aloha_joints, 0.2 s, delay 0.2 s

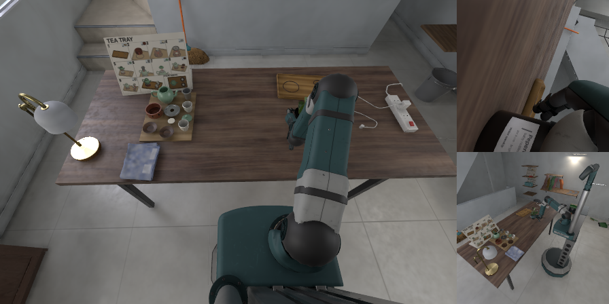R joints 16 66 103 -57 -73, 667 -199 51, 49 -73 -47, 83 56 0, 96, tips 16 -12 123, 21 106 124, 4 106 125. Torso joints 663. Base. Head 0 60. Camera 7 173 848, 50 0 -87, 0 -100 0
[0.273, 1.144, 1.801, -0.993, -1.266, 1.00, 0.016, -0.012, 0.123, 0.021, 0.106, 0.124, 0.004, 0.106, 0.125, 0.663, 0.000, 0.000, 0.000, 0.002, 1.047]

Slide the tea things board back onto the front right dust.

[0.199, 1.007, 2.027, -1.073, -1.242, 1.00, 0.016, -0.013, 0.123, 0.021, 0.106, 0.124, 0.004, 0.107, 0.125, 0.663, 0.000, 0.000, 0.000, 0.002, 1.046]
